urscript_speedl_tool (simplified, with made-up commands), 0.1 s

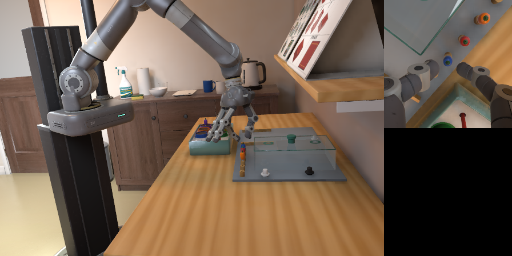R 152 329 1075, 9 99 -14, -90 2 -43, 23, tips 0 -24 176, 30 124 157, 0 22 178, -30 122 159. Base. Camera 422, -2 26 97, 100 9 0

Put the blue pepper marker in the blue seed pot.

speedl(in_tool([0.001, 0.000, 0.005, 0.00, 0.00, 0.00]), a=5)
rq_move(217)
set_thumb([0.000, 0.000, 0.000])
set_index([0.000, 0.000, 0.000])
set_middle([0.000, 0.000, 0.000])
set_ring([0.000, 0.000, 0.000])
set_base([0.000, 0.000, 0.00])
